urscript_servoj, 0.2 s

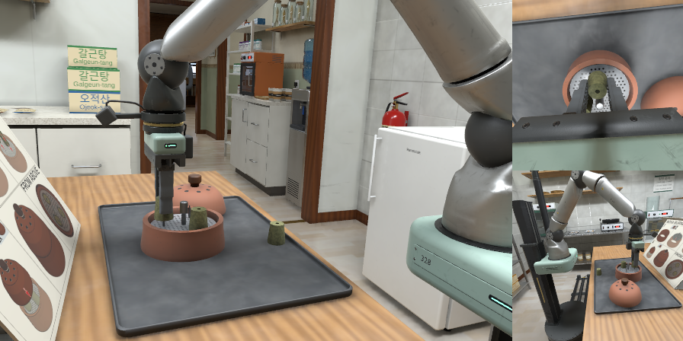R joints 18 34 -9 99 7 47 -31, 521 -224 82, 0 0 -100, 2 -100 0, 27. Torso joints 457. Camera 631 460 298, -36 -91 -22, -93 36 5
servoj([0.3185, 0.5917, -0.1560, 1.7338, 0.1172, 0.8262, -0.5493])
rq_move(191)
set_torso([0.457])

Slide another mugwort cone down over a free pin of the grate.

servoj([0.3214, 0.6098, -0.1522, 1.7416, 0.1209, 0.7991, -0.5523])
rq_move(197)
